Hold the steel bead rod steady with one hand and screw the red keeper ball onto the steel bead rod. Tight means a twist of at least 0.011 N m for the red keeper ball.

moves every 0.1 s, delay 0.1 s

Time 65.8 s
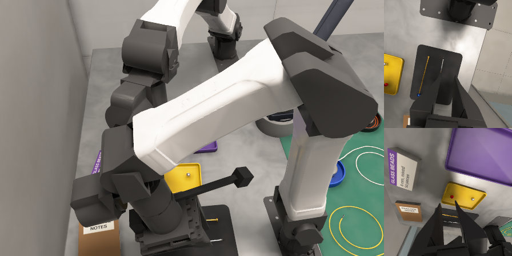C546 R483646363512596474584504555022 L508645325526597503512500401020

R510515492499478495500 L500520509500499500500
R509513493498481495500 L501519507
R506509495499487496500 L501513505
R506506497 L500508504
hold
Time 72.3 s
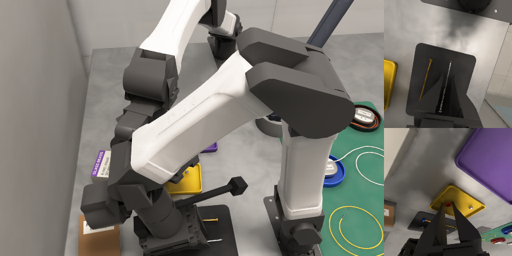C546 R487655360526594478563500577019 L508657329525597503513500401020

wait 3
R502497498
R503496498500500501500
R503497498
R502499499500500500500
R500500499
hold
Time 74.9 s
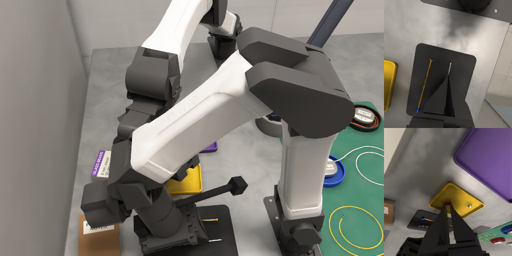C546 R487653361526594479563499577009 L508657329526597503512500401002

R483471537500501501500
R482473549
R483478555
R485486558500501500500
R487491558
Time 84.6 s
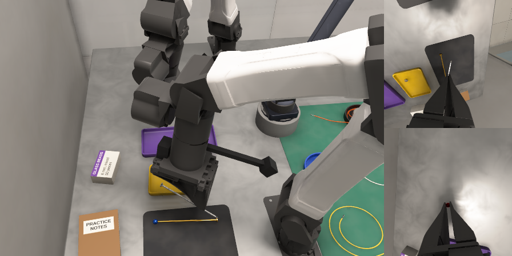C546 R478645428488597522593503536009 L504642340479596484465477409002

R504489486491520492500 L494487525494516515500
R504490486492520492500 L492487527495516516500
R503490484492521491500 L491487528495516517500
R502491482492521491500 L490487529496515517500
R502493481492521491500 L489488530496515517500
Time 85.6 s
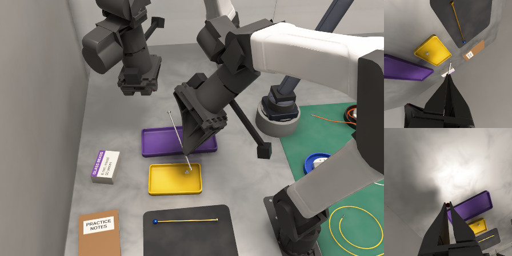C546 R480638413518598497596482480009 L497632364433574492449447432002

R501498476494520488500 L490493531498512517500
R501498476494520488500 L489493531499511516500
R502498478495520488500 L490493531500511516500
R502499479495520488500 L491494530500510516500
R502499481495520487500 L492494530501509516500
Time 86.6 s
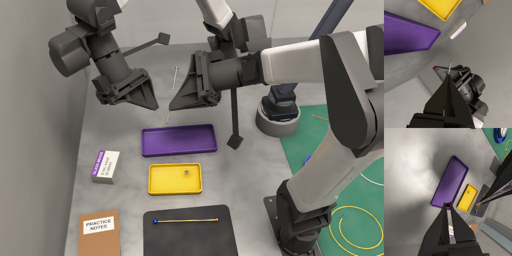C546 R481637396541584464559446440009 L490627389408535517462426444002

R500501491496518484500 L495500519505506513500
R500502492495517484500 L496501517505506513500
R499501494495517483500 L496501514506505512500
R499500496495516483500 L497501514507504511500
R499498498495516483500 L497501512507504510500
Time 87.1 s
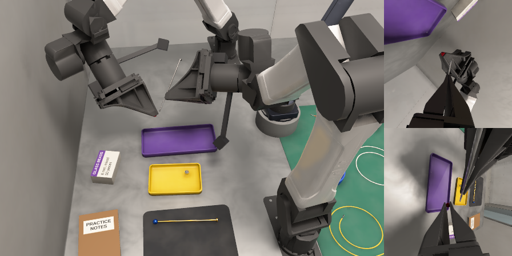C546 R481637392548569445524430433009 L488626398405513528472425440002

R499498499495514485500 L497502510507504509500
R499497500496510489500 L498503506505503506500
R499497500497506494500 L500502504503502503500
L500501502
hold
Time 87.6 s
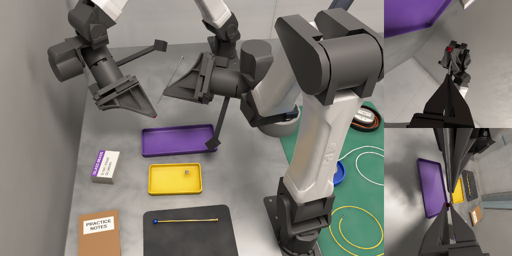C546 R481637392549559436504425434009 L487627400405503532476427436002

hold
R501492501501503502500
R502488501503505503500
R501487504
R500490505
R502495503501501500500
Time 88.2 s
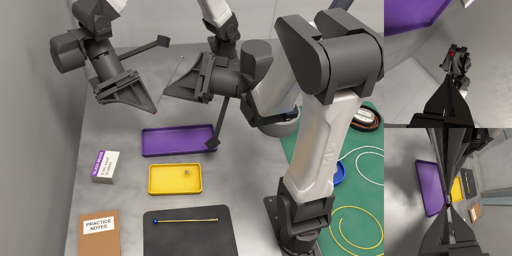C546 R481634393545561435503427432009 L487627400405503532476427436002

L500502500
R501499502
R500499502
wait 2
R500499503
hold
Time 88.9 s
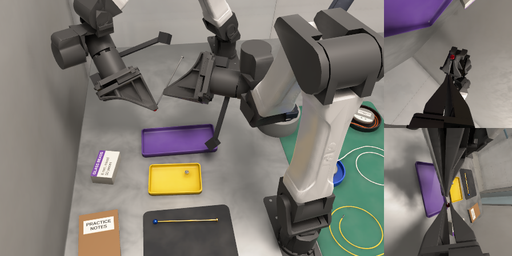C546 R481633393545562435503427432009 L487627400405503532476427436002

R501499504
R502497504
hold
hold
hold
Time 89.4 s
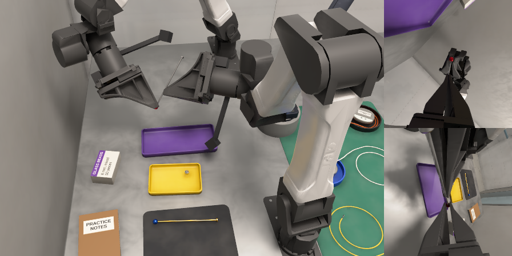C546 R482633394545562436502427432009 L487627400405503532476427436002

R500499501
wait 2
R500498502504496505500 L500502501496506496500
R500497503507491509500 L500502502492511491500
R499496502509488511500 L501502500489515488500
R499497500509487511500 L501503498488515486500
R499499499509487511500 L502506498487515485500
R498500499509488511500 L502506497486515485500
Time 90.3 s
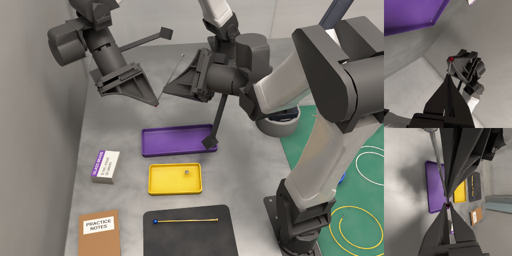C546 R482632395545572448519435427009 L486626401412516545460426447002

R498500499509488512500 L502506497486516485500
R498499499509487512500 L502506497487516485500
R498499500509487513500 L503506497487516484500
R498499500509488512500 L504507496488515485500
R498499500506492508500 L504507496490511489500
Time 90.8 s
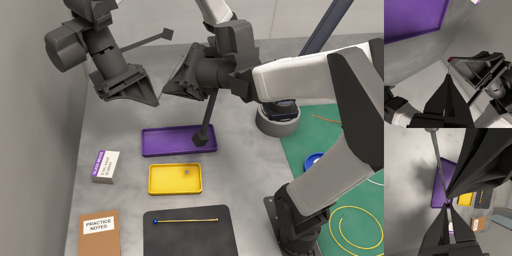C546 R482633395540585467544450425009 L486626401429540558436429471002

R498499500
R498500499501498502500
R497502498
R495503498
hold
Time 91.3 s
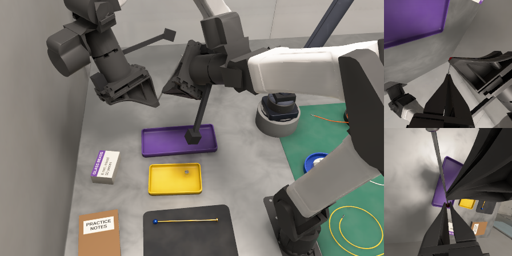C546 R482633394537589474552457426009 L486626401438549561429432482002

hold
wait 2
R501507497501500501500
R504511494501500500500
R504512495
R502510497
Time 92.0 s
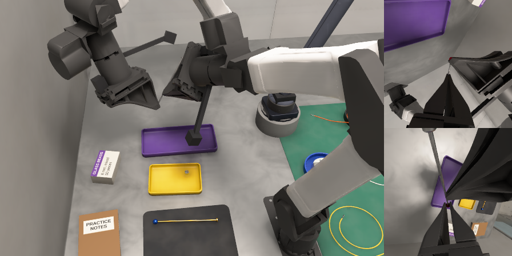C546 R483634393537589474552457426009 L486627400439551560428433483002

hold
L501499501501500499500
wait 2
R498507497
R496508495500501501500
hold
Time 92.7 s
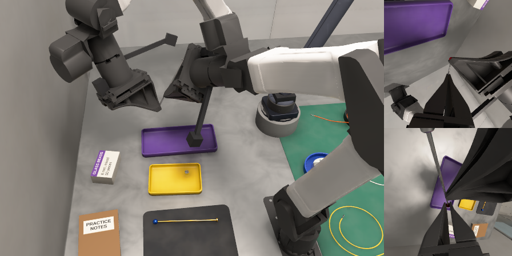C546 R483635393537589474551457426009 L487628400439552560427433484002

R496507495
hold
R496507495500500502500 L500498502
hold
R495506496
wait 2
R495506496500500502523
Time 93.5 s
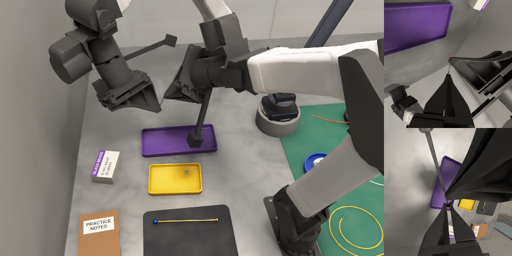C546 R483635393538589474551457426009 L487628400439552559427434484002

hold
hold
hold
R494507495
R491511492
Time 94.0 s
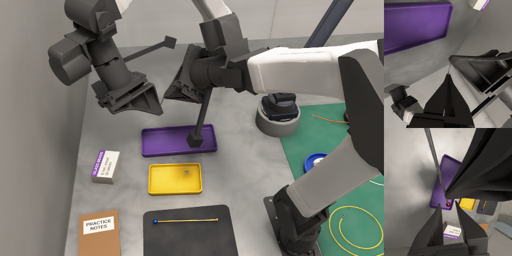C546 R483636392537589474552457426032 L487628400439552559427434484002

R489516489
R488518486
R490516488
R492511493
hold
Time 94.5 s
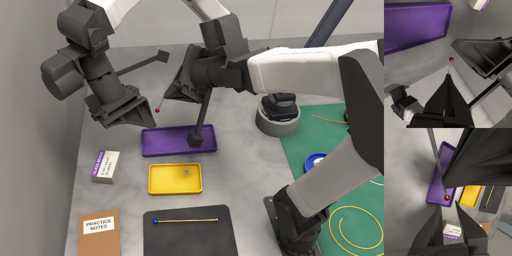C546 R479641387537589474552457426032 L487628400439552559427434484002

R497503499
hold
hold
R498503500500500501500 L505500495495505498500
R498503500 L510502488489509497500
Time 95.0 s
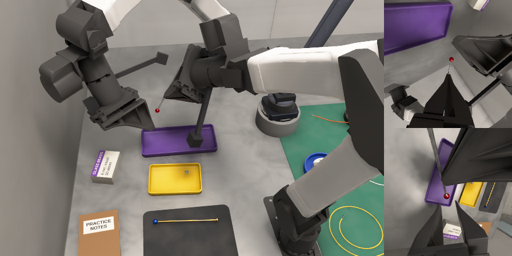C546 R478642387536589473552456426032 L487628399440554560426434486002

R499503499500499501500 L512502482485511496500
R500503500499499500500 L512502480483512496500
R498502499 L512502479482512497500
R500501499499499500500 L513503479482513497500
R500500499498498500500 L512503479482513498500
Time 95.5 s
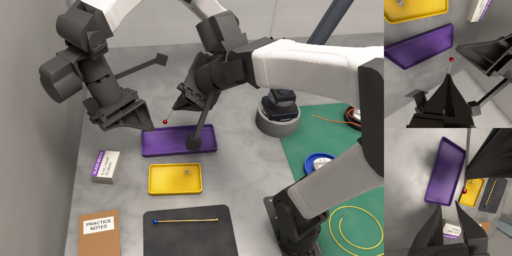C546 R478642387536589472552456427032 L492630392453570554423438513002

R500500499 L512503479482513498500
R502499498497498499500 L512503480482513499500
R501498499 L511503480482513500500
R504497499497498499500 L511504480482513501500
R502496499497498500500 L512504481482514501500
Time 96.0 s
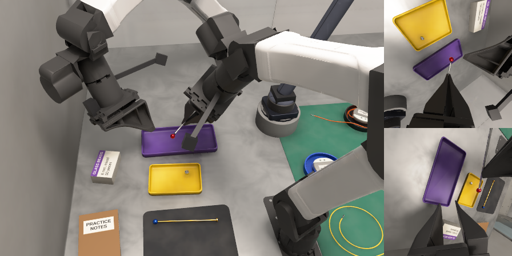C546 R479642386538588471554453430032 L498633382464585538428449546002

R503495499497497500500 L512502482482514502500
R504494498496497500500 L511501482482514503500
R506492498496497500500 L512501483483514504500
R508491497496497500500 L512501483483514504500
R509491497496496499500 L512502483483515505500
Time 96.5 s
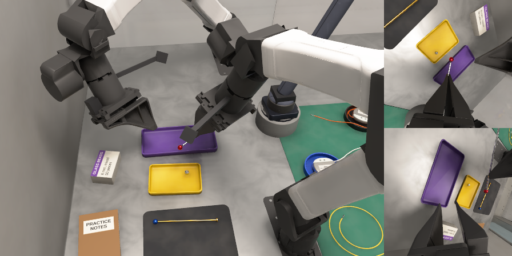C546 R480640385539586469556450434032 L503634374467592522442462572002

R510492497496496499500 L512503483482515505500
R510491498496496499500 L512504484483515506500
R510489498496496499500 L511504486483515506500
R510488497495495499500 L511503486484515507500
R511488497495494499500 L511502488484515508500
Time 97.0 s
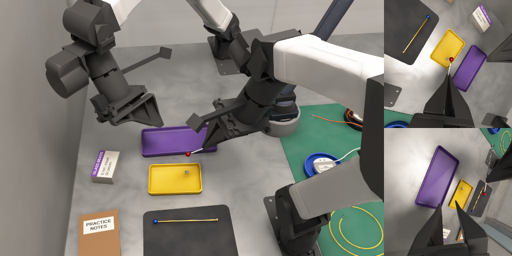C546 R484637385542584467559447439032 L508636369464593507460478589002

R513487497495494499500 L510501489485516509500
R514486497494493499500 L510501490486516509500
R515485495494493499500 L509500491486516510500
R516485495493492499500 L509500493487516510500
R518485495493492498500 L509499495488517511500
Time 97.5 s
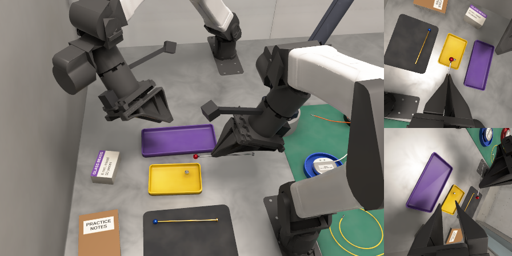C546 R489633383547581465563442449032 L513637364453588497483494598002

R519484495493491498500 L510499497489517512500
R520484495492490498500 L510498500490518513500
R522485496491489498500 L510497502491518514500
R522485496490488497500 L509496506493517515500
R524485497490487496500 L508496510495517516500
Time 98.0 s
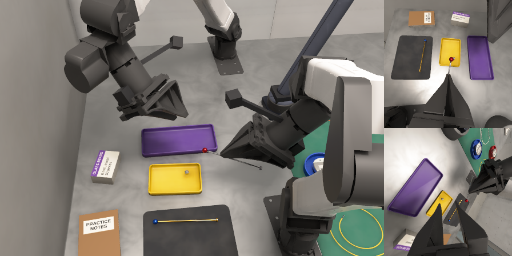C546 R497628381555576464567435465032 L517636364437578499509509599002

R524487498490486496500 L507496515498516516500
R524488497489485496500 L505495518500515517500
R522491496489485496500 L503494521503513516500
R519495496490486496500 L502494522504510514500
R513499497493491497500 L501495517504507510500
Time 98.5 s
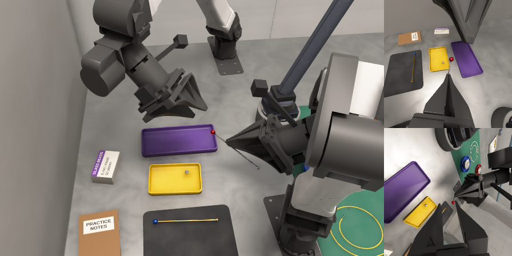C546 R507623380566567466568427489032 L519634371422561513527514595002

R507502498 L501497510
R503503499499498498500 L500499504
hold
R503502499 L500501501
hold
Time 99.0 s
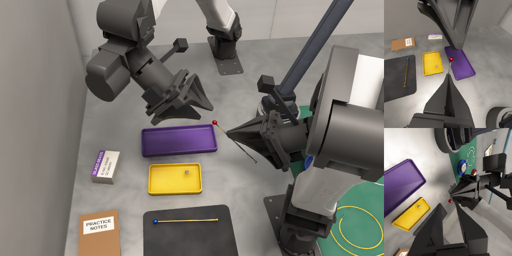C546 R509623380570564467567426497032 L520633375419556518530513594002

hold
hold
R507504496500500500497
R512507492500499500497
R516509491
R515508491
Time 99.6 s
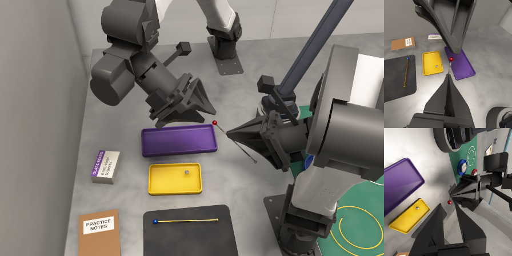C546 R512625378570564468567426497029 L520633375419556518530513594002

R510507493
hold
R503501498
hold
hold
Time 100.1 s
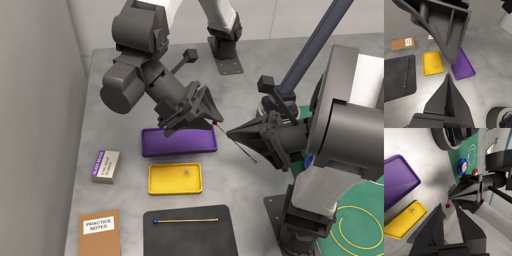C546 R514627376570564468567426497029 L520633375419556518530513594002

hold
R502500500500500499480
hold
hold
R502499499500500500497
hold
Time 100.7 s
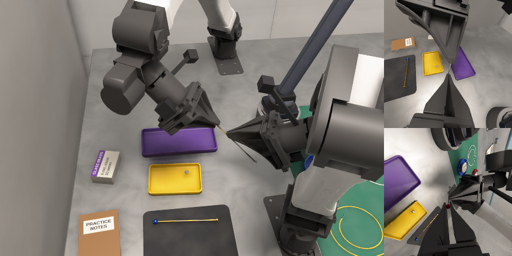C546 R514627376570564468567426497009 L520633375419556518530513594002

hold
R501499499502502499500
R501499499515514493500
R502499499530528486500
R503499499541537480500
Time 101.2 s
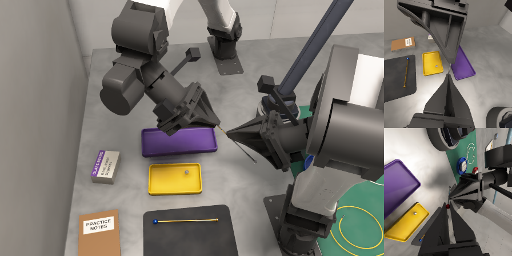C546 R514627376569565468563424484009 L520633375419556518530513594002

R503499499545542478500
R503499499546543477500
R503500499547543477500
R502501499546542478500
R502501499546542478500
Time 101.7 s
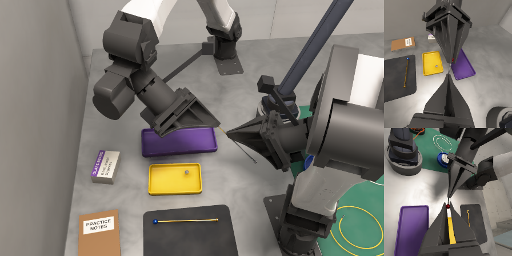C546 R514627376570564468500456410009 L520633375419556518531513594002

R502501499546542479500
R502501499546542479500
R502501499546542479500
R502501500544540480500
R501501500530528486500
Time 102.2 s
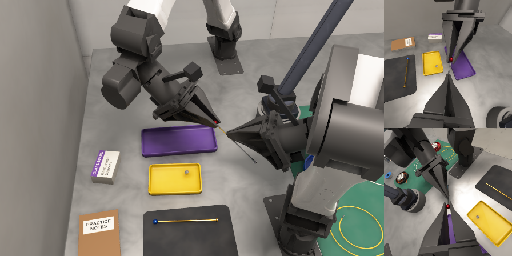C546 R514627376570564468440528425009 L520633375419556518531513594002

R501501500515514493500
hold
hold
R501501500500500501527
hold
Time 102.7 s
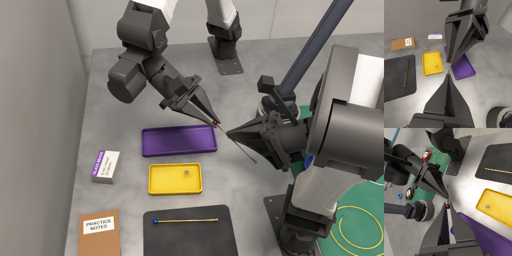C546 R514627375570563468434542438013 L520633375419556518531513594002

R502500501
hold
R502500500492492505500
R501500500476478512500
R501500499462465518500
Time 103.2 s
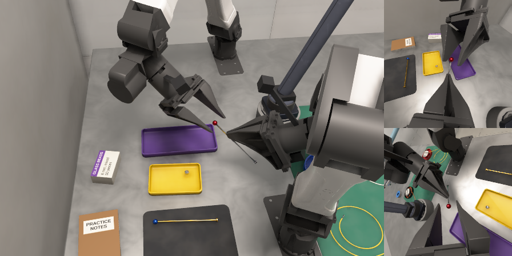C546 R514627376570564468436536432036 L520633375419556518531513594002

R502501499455458521500
R500502500452456522500
R499502501452456522500
R500501500452456522500
R501501499452456523500
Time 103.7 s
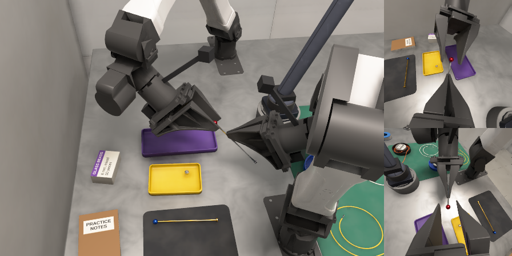C546 R515627376570564468497457410036 L520633375419556518531513594002

R501501499451455523500
R500501499452455522500
R499501499452455522500
R500501499452456522500
R501502499452456522500
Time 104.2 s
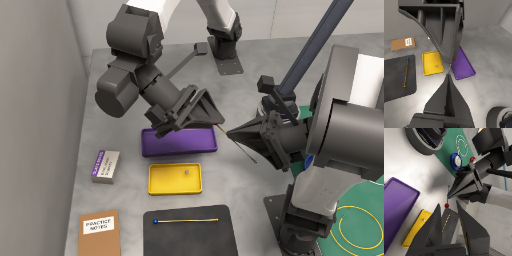C546 R514627376570564467561423479036 L520633375419556518531513594002

R501501500452455522500
R501498500451455522500
R501496500451455522500
R501497500451455522500
R501498500451455522500
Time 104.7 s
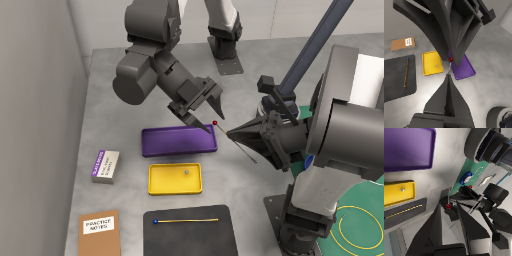C546 R514627375570564468563465569036 L520633375419556518531513594002

R501499500451456522500
R501499500451456522500
R501498500459464519500
R503498500475477512500
hold
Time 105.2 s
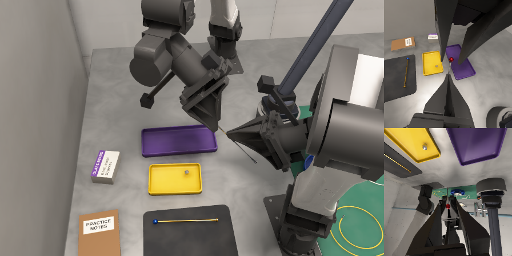C546 R515627376570564468514531594036 L520633375419556518531513594002

R500499500496497502500
hold
hold
R500499500499499500473
R498499500
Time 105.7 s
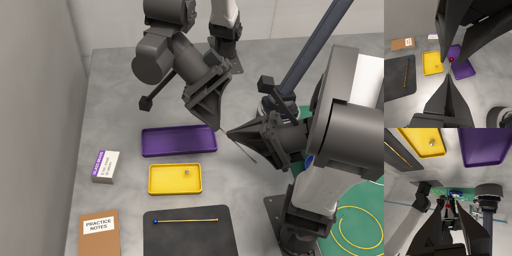C546 R514628376570564468512534593025 L520633375419556518531513594002

hold
R499498500502503499497
R499498500516515493500
R498499500532530485500
R498499500543540480500
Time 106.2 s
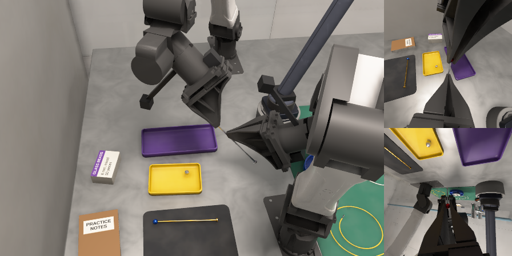C546 R515627376570564468527518595009 L520633375419556519531513594002

R498499500548544479500
R499499500549544479500
R499499500549544478500
R499499501549545478500
R499499501549545478500
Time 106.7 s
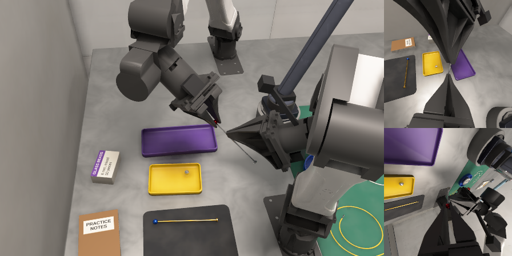C546 R514627376570564468571446546009 L520633375419556519531513594002

R499499501549545477500
R499499500549545477500
R500499500550545477500
R500499500550545477500
R501499500550545477500
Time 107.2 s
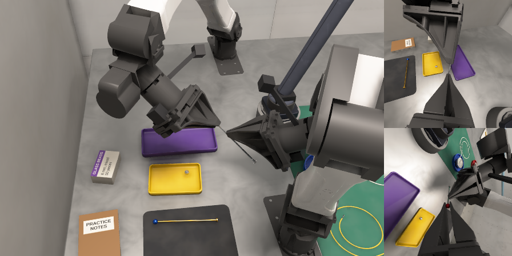C546 R514627376570564468552424460009 L520633375419555519531513594002

R501500500550545477500
R501500500549545477500
R502500500548544478500
R502500500548544478500
R501500500548544478500
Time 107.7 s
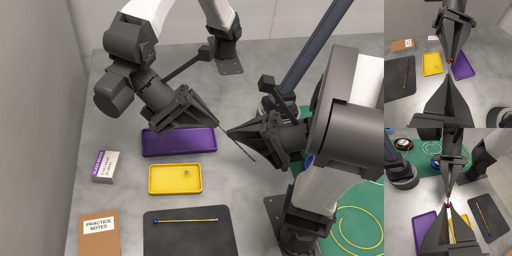C546 R514627376570564468481473406009 L520633375419555519531513594002

R501500500548544478500
R501500500546542479500
R500500500532530486500
R500500500517516493500
hold
